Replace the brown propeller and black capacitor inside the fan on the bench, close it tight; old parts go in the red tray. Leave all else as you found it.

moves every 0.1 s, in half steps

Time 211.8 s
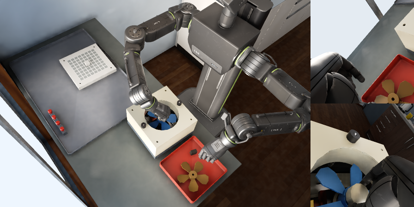C557 R520752394501600501599499487017t513518605i513559606m506537559r492534553l483533548e487704467 L562730341500600500588500547024t512486604i512435605m506463562r492466555l482467550e655693369

R498500503501578503500r500500498e465472554
R498500503501620503500m500500497r500500498l500500498
R498498503499642502500e468412572
R501498503498638499500t503515496m500500498r500500498l500500498e494380551
R501498503497626498500
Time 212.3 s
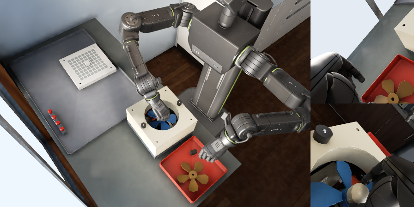C557 R520752394498600502567502426016t512519604i512559605m506537555r492534550l482533545e482692478 L562730341500600500588500547024t512486604i512435605m506463562r492466555l482467550e655693369

R501498503497614498500m500500498r500501498l500501499e569334490
R500498507498606499500e582354477
R500498507498602499500e560412477
R500498507498600499500e524480482
R498498503497612501500m500501499r499501499l500501499e495536475
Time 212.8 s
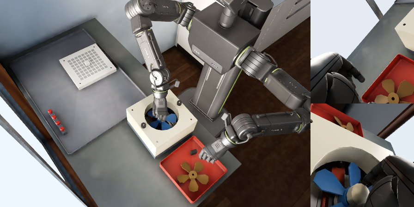C557 R520752394500600502500502400016t512519604i512559605m506537553r492534548l482534544e492669476 L562730341500600500588500547024t512486604i512435605m506463562r492466555l482467550e655693369

R498498503497628501500e505548456
R499498502497642501500
R501498503499650502500e571504415
R501498503501652503500
R501496503501652503500e606490409
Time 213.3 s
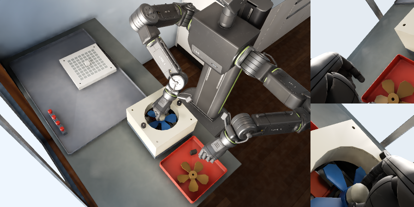C557 R520752394501600501426502432017t513519604i512558605m506538553r491535548l482535543e499674464 L561730341500600500588500547024t512486604i512435605m506463562r492466555l482467550e655693369

R502496504501620503500e592490431
R504496505501576503500
hold
hold
hold
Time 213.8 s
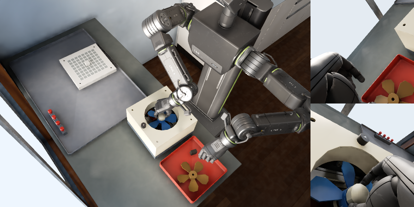C557 R520752394500600500401500490017t512518604i512558605m506538553r491535548l482535543e511672455 L561730341500600500588500547024t512486604i512435605m506463562r492466555l482467550e655692369

hold
R501498503500496500500t501510498i502490498
R501500503500486500500t500502500i500498500e484508506
R501500503500448500500t500499500i500501500e452514526
R501500503499406497500t500498500
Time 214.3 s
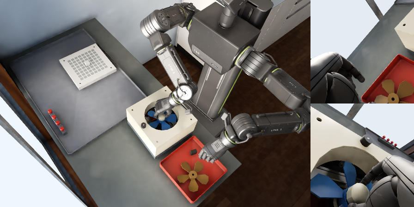C557 R520752394500600501403500476019t513517604i512561606m506538553r491535548l482535543e509673456 L562730341500600500588500547024t512486604i512435605m506463562r492466555l482467550e655692369

R500498504499372497500i500500499
R501498506499356497500t499497500i500501500e399522587
R501498506498350499500t499495500i500505500m500499502r500500501l500500501
R501498506498350499500t500497500m500500505r500500503l500499503
R500498504498356499500t500499500m500500505r500499503
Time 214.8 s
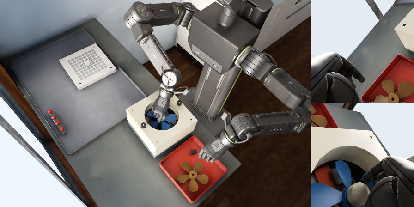C557 R520752394500600502465502406026t512513604i512565605m506537556r491535550l482534545e491677472 L561730341500600500588500547024t512486604i512435605m506463562r492466555l482467550e655692369

R500498504498362499500m500500505r500499505l501499504
R497498501497368498500m500500504l501499503
R498496499495374497500m500499504r500499504l501499503e463570524
R498496496495374497500r500500502
R498496499496368495500l500500501
